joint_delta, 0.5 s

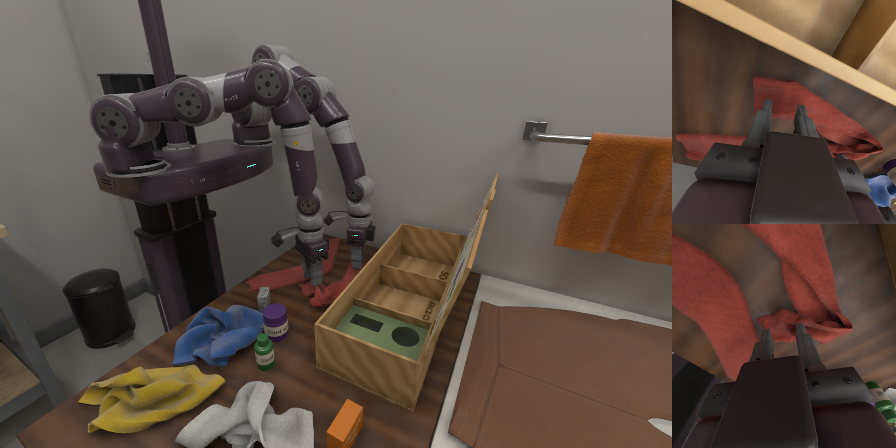R joints -33 77 -11 106 2 7 -31, 385 21 41, 0 1 -100, 89 -46 0, 35. L joints -4 43 63 50 0 23 18, 456 161 41, 1 0 -100, 24 -97 0, 34. Torso joints 835. Base. Camera 813 -585 532, -46 79 -41, 87 50 -1

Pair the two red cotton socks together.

R504530506473502490494500 L500542491477500489499500 B500500500
